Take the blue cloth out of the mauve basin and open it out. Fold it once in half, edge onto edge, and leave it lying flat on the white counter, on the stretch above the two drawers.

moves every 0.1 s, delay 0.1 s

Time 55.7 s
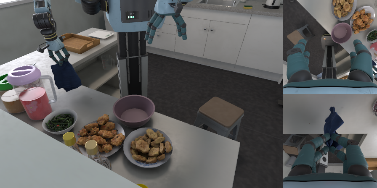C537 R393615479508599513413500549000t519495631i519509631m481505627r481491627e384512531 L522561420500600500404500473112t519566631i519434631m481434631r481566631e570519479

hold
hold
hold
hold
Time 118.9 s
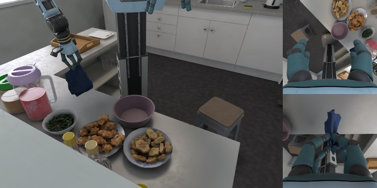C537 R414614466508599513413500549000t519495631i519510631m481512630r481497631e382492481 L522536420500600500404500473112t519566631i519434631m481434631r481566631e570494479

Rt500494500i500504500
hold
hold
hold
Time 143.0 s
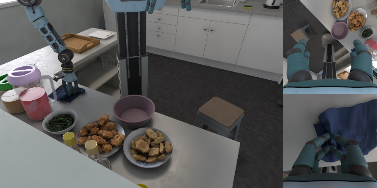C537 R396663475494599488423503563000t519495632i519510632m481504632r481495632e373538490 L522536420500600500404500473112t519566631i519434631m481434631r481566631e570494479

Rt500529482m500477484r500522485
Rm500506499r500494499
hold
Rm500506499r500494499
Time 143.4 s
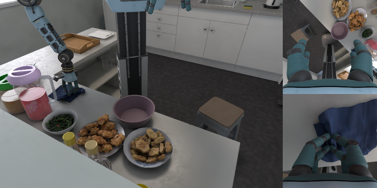C537 R396663475494599488422503563000t519495632i519511632m481506631r481492631e373538490 L522536420500600500404500473112t519566631i519434631m481434631r481566631e570494479

Rm500506499r500492500
Rm500507499r500491500
Rm500508500
Rm500510501r500495500
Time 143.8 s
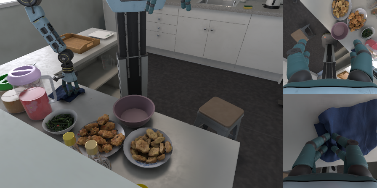C537 R396663475494599488422503563000t519495632i519511632m481512630r481484631e373538490 L522536420500600500404500473112t519566631i519434631m481434631r481566631e570494479

Rm500511501
Rm500510501
hold
hold
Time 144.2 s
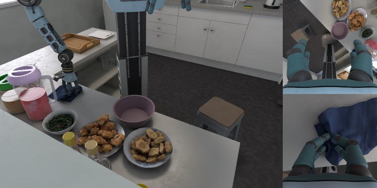C537 R396663475494599488422503563000t519495632i519511632m481523631r481481631e373538490 L522536420500600500404500473112t519566631i519434631m481434631r481566631e570494479

hold
R500498501
R498491504502499499500
R496482507504498499500
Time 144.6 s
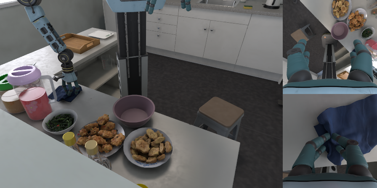C537 R396663475494599488422503563000t519495632i519511632m481525631r481480631e373538490 L522536420500600500404500473112t519566631i519434631m481434631r481566631e570494479

R493476510505497498500
R492474511505497497500
R491473511505497497500
R490472511505496497500
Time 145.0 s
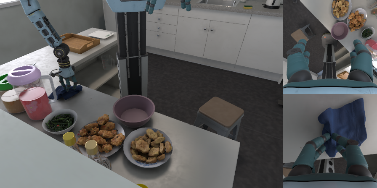C537 R394655478497600494420501561000t519495632i519511632m481525631r481480631e372529488 L522536420500600500404500473112t519566631i519434631m481434631r481566631e570494479

R489471512505496498500
R488473511505496498500
R492481509
R496490505
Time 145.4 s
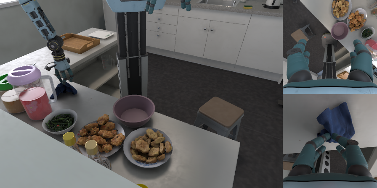C537 R390645481499600499418500557000t519495632i519511632m481525631r481480631e373517484 L522536420500600500404500473112t519566631i519434631m481434631r481566631e570494479

hold
hold
hold
hold
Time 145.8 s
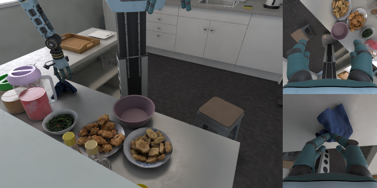C537 R389644482500600500417500557000t519495632i519511632m481525631r481480631e374514483 L522536420500600500404500473112t519566631i519434631m481434631r481566631e570494479

hold
hold
hold
hold
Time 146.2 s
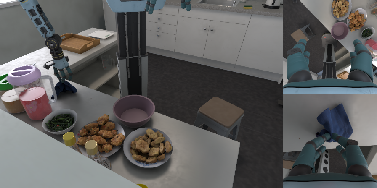C537 R389644482500600500417500556000t519495632i519511632m481525631r481480631e374514483 L522536420500600500404500473112t519566631i519434631m481434631r481566631e570494479

R509496498500499500500
R517492495500497500500
R522489492
R523488492500496500500
R524489492500496500500
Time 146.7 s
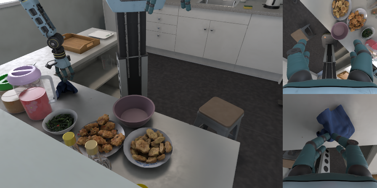C537 R393642480500600500416500555000t519495632i519511632m481526631r481480631e374513482 L522536420500600500404500473112t519566631i519434631m481434631r481566631e570494479

R524489492500496500500
R523489492500497500500
R522489493499497499500
R516492495
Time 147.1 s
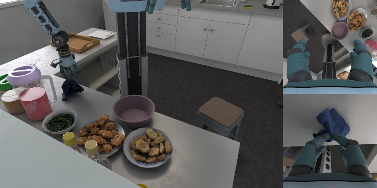C537 R401638477499600501414499551000t519495632i519511632m481526631r481480631e375512480 L522536420500600500404500473112t519566631i519434631m481434631r481566631e570494479

hold
R503499500500500500500
hold
hold
